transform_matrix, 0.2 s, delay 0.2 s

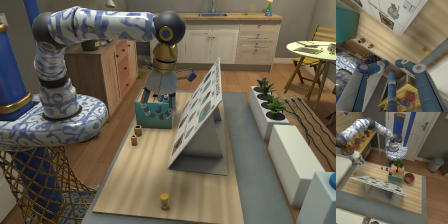R 512 -222 247, -17 17 -97, -2 -99 -17, 18, tips 0 -17 146, 15 8 147, -15 9 146. Base. Camera 623 -823 583, -11 87 -48, 99 12 -2
matrix: 0.985 -0.018 -0.172 0.512 0.011 -0.986 0.167 -0.222 -0.172 -0.166 -0.971 0.247; gripper: 0.018; thumb: 0.000 -0.017 0.146; index: 0.015 0.008 0.147; middle: -0.015 0.009 0.146
base: 0.000 0.000 0.000

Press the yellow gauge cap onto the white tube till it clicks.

matrix: 0.959 -0.267 -0.100 0.524 -0.237 -0.940 0.244 -0.270 -0.159 -0.211 -0.965 0.199; gripper: 0.038; thumb: 0.000 -0.027 0.146; index: 0.024 0.013 0.147; middle: -0.023 0.014 0.146
